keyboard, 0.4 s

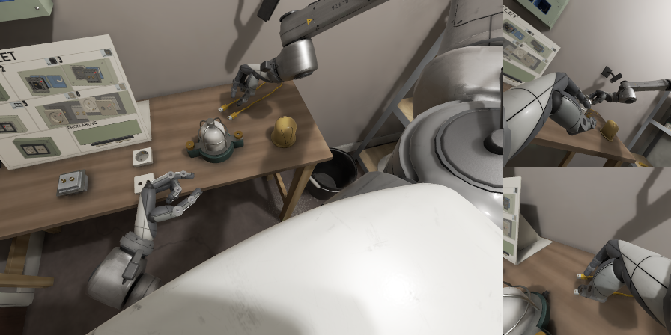R -47 509 543, -51 82 -25, -46 -2 89, 11, tips 15 31 134, 16 70 136, 7 47 80, -11 43 71. L -136 465 217, 83 17 53, 46 34 -82, 12, tips 15 -31 134, 17 -70 135, 7 -47 80, -11 -44 71. Base. Head -31 60. Camera 1397, 0 87 49, 100 0 0

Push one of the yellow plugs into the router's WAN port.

R> d8 f40 w13 q3
